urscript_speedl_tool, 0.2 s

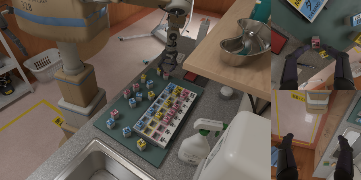R -492 366 601, 0 100 0, 94 0 -35, 126, tips 0 -74 146, 0 74 147. L 197 649 836, -1 100 0, -99 -1 -13, 33, tips 0 25 146, 0 -24 146. Base. Camera 1640, 1 70 71, 100 -1 0

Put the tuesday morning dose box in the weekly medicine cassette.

speedl(in_tool([0.000, 0.000, 0.000, 0.00, 0.00, 0.00]), a=5) # right
rq_move(0) # right
set_thumb([0.000, 0.000, 0.000]) # right
set_index([0.000, 0.000, 0.000]) # right
speedl(in_tool([-0.003, 0.001, 0.008, 0.01, -0.01, 0.03]), a=5) # left
rq_move(187) # left
set_thumb([0.000, 0.000, 0.000]) # left
set_index([0.000, 0.000, 0.000]) # left
set_base([0.000, 0.000, 0.00])
